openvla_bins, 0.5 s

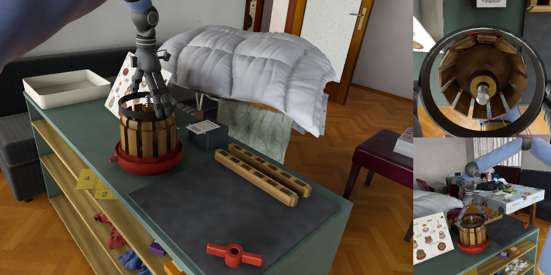R -192 -116 1011, -6 88 47, 60 41 -69, 152, tips 0 -102 170, 15 102 171, -15 102 170. Base. Camera 600, 6 -88 -47

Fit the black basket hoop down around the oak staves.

128 141 134 128 126 131 255 128 127 128 128 128 128 128 128 128 128 128 128
